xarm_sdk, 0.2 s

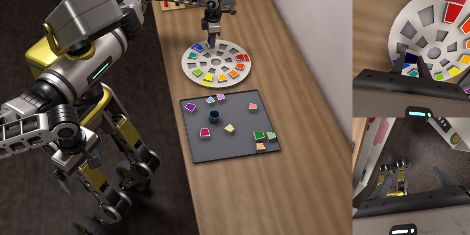R 279 -291 293, 0 0 -100, 0 -100 0, 110. L 210 562 67, 0 0 -100, 60 -80 0, 33. Base. Camera 779 -609 1172, -34 52 -78, 85 52 -3
right.set_servo_cartesian([279.1, -291.2, 292.9, -180.0, -0.1, -0.1])
right.set_gripper_position(850)
left.set_servo_cartesian([209.8, 561.8, 66.9, -179.9, 0.1, 37.0])
left.set_gripper_position(257)
base.move(0.0, 0.0, 0.0)

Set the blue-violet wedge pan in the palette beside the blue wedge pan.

right.set_servo_cartesian([279.3, -291.3, 292.4, -180.0, 0.0, -0.1])
left.set_servo_cartesian([196.0, 585.2, 62.9, -179.9, 0.1, 40.5])
left.set_gripper_position(227)
